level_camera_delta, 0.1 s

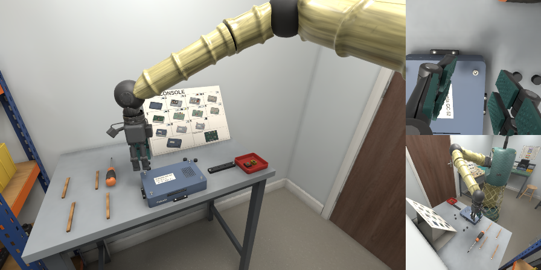R -209 369 543, 2 100 0, -17 0 98, 51. Base. Camera 472, 0 44 90, 100 -1 0

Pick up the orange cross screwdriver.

R456501507500453501500 B500500500
